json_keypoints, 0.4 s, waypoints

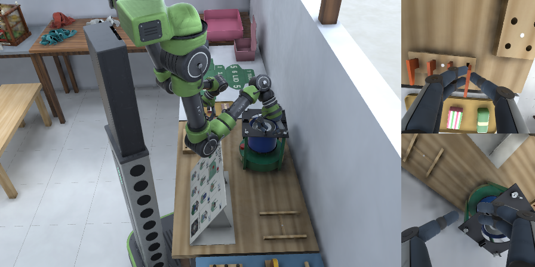R 470 -178 312, 0 0 -100, -37 93 0, 30, tips 0 -24 129, 12 23 131, -12 23 131. L 407 319 67, -4 -9 -99, -91 41 0, 1, tips 0 10 144, 12 -8 146, -12 -9 146. Base. Camera -277 -1128 1327, 31 70 -65, 90 -43 -4
{"right": {"points": [470.0, -177.9, 431.8, 479.0, -201.3, 311.8, 460.4, -154.9, 311.8], "thumb": [0.0, -23.9, 129.4], "index": [11.5, 23.0, 130.7], "middle": [-11.5, 23.4, 130.7]}, "left": {"points": [412.8, 330.8, 186.4, 397.7, 323.8, 67.0, 417.1, 315.0, 67.0], "thumb": [0.0, 9.9, 144.3], "index": [11.5, -7.8, 146.4], "middle": [-11.5, -9.1, 146.2]}, "base": [0.0, 0.0, 0.000]}

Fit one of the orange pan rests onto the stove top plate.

{"right": {"points": [470.0, -177.9, 431.8, 479.1, -201.3, 311.8, 460.5, -154.8, 311.8], "thumb": [0.0, -23.8, 129.4], "index": [11.5, 23.6, 130.5], "middle": [-11.5, 23.6, 130.7]}, "left": {"points": [473.5, 306.7, 236.6, 496.6, 289.3, 119.7, 515.7, 287.6, 125.4], "thumb": [0.0, 1.0, 140.4], "index": [11.5, 0.2, 143.6], "middle": [-11.5, -2.3, 143.6]}, "base": [0.1, 0.1, 0.000]}
